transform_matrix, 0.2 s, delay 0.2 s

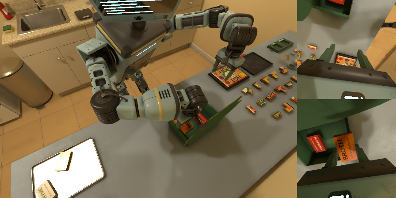R 564 -159 981, 0 0 -100, -22 -98 0, 51. L 554 160 1072, -1 0 -100, -98 21 1, 70. Base. Camera 643 -470 1584, -41 40 -82, 72 69 -2
right matrix: 0.976 -0.216 -0.005 0.564 -0.216 -0.976 0.001 -0.159 -0.005 0.000 -1.000 0.981; gripper: 0.051
left matrix: -0.211 -0.977 -0.007 0.554 -0.977 0.211 0.001 0.160 0.000 0.007 -1.000 1.072; gripper: 0.070
base: 0.000 0.000 0.000

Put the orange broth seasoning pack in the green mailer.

right matrix: 0.977 -0.215 -0.001 0.582 -0.215 -0.977 0.003 -0.103 -0.001 -0.003 -1.000 0.929; gripper: 0.048
left matrix: -0.211 -0.977 -0.007 0.554 -0.977 0.211 0.000 0.160 0.001 0.007 -1.000 1.072
